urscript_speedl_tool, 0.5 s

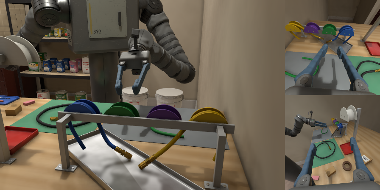R -486 131 764, 89 22 -39, -39 -1 -92, 124. L -45 203 662, -15 44 -89, -97 9 21, 35. Camera 1191, 0 32 95, 100 0 0

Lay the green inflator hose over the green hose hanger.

speedl(in_tool([0.000, 0.000, 0.000, 0.00, 0.00, 0.00]), a=5) # right
rq_move(0) # right
speedl(in_tool([-0.125, -0.094, 0.004, 0.17, -0.32, -0.30]), a=5) # left
rq_move(181) # left
